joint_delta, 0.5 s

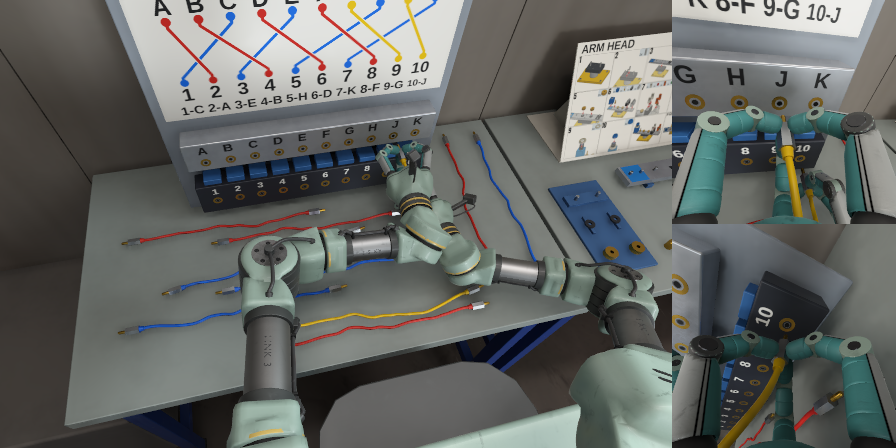R joints 51 41 -79 104 -15 -65 -59, 662 -180 924, 99 12 -7, -8 10 -99, 9, tips 0 -14 131, 9 6 131, -11 7 131. L joints 79 -1 -96 88 22 -98 -108, 663 -132 1046, 99 -14 -7, -8 -81 58, 9, tips 0 13 132, 11 -5 132, -12 -7 134. Torso joints 353. Base. Camera 74 168 1698, 55 -16 -82, -23 -97 3

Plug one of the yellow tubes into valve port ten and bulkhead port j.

R512493498466490534503491t500510493i485492487m515490488 L520487504441533556472491t500496497i494502497m508505494 B500500500
